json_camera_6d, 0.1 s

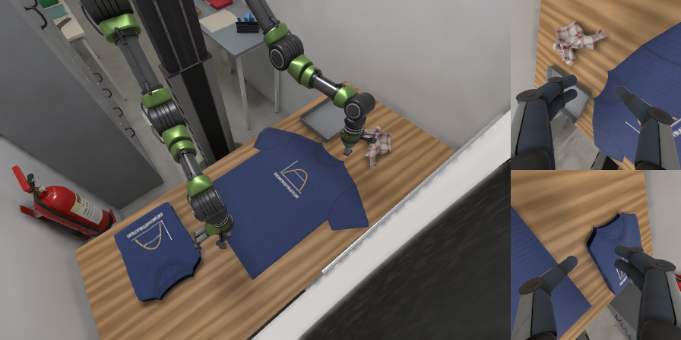R -162 258 831, -40 70 59, -86 -6 -51, 54, tips 0 -36 145, 12 35 146, -12 35 146. L 408 -111 980, 43 15 89, -43 90 6, 54, tips 0 36 145, 12 -35 147, -12 -35 147. Base. Camera 1049, -8 -52 -85
{"right": {"position": [-0.162, 0.258, 0.831], "rotation": [0.323, 0.709, -0.627, -0.856, -0.064, -0.514], "gripper": 0.054, "thumb": [0.000, -0.036, 0.145], "index": [0.012, 0.035, 0.146], "middle": [-0.012, 0.035, 0.146]}, "left": {"position": [0.408, -0.111, 0.980], "rotation": [0.792, 0.410, -0.453, -0.433, 0.900, 0.058], "gripper": 0.054, "thumb": [0.000, 0.036, 0.145], "index": [0.012, -0.035, 0.147], "middle": [-0.012, -0.035, 0.147]}, "base": [0.000, 0.000, 0.000]}

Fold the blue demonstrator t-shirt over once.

{"right": {"position": [-0.155, 0.253, 0.829], "rotation": [0.122, 0.724, -0.679, -0.915, -0.183, -0.359], "gripper": 0.054, "thumb": [0.000, -0.036, 0.145], "index": [0.012, 0.035, 0.147], "middle": [-0.012, 0.035, 0.147]}, "left": {"position": [0.409, -0.114, 0.980], "rotation": [0.882, 0.232, -0.411, -0.279, 0.959, -0.058], "gripper": 0.054, "thumb": [0.000, 0.036, 0.145], "index": [0.012, -0.036, 0.147], "middle": [-0.012, -0.036, 0.147]}, "base": [0.000, 0.000, 0.000]}
